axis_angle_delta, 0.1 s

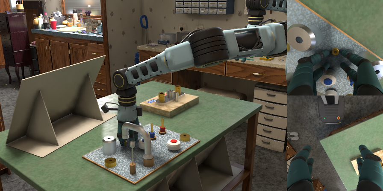R 343 61 1085, 0 0 -100, 0 100 0, 112, tips 19 -66 131, 19 66 131, -19 66 131, -19 -66 131. L 287 652 868, 0 0 -100, 82 -57 0, 27, tips 19 21 131, 19 -21 131, -19 -21 131, -19 21 131. Base. Camera -618 1008 1356, 86 -40 -32, -43 -90 -3

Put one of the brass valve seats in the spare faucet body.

right position: 0.0 0.0 0.0
left position: 0.0 -0.1 -0.7; rotation: 0.86 -0.50 -0.09 0.1; gripper: 2.7; thumb: 0.0 0.1 0.0; index: 0.0 0.0 0.0; middle: 0.0 0.0 0.0; ring: 0.0 0.0 0.0
base: 0.0 0.0 0.0
